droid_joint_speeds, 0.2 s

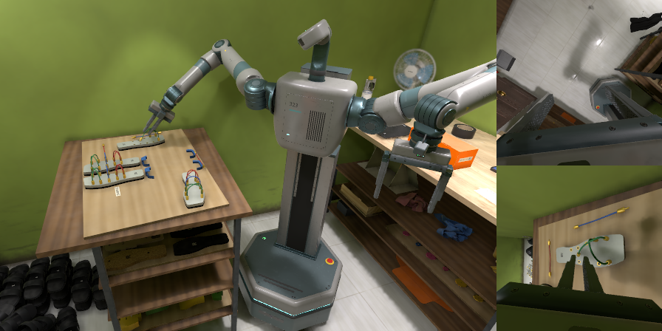R joints 70 137 -107 114 47 -33 153, 100 -845 98, 26 -55 -79, -49 63 -60, 18. L joints -22 128 28 117 122 -76 39, 471 381 319, 0 0 -100, 0 -100 0, 128. Torso joints 683. Base. Camera 1315 275 833, -79 -34 -51, -42 91 4

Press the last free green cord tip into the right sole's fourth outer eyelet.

[0.15, -0.20, -0.16, -0.24, -0.06, 0.02, 0.04, 0.86, 0.01, -0.01, -0.01, 0.00, 0.00, 0.00, 0.00, 0.00, 0.000, 0.000, 0.000, 0.00]
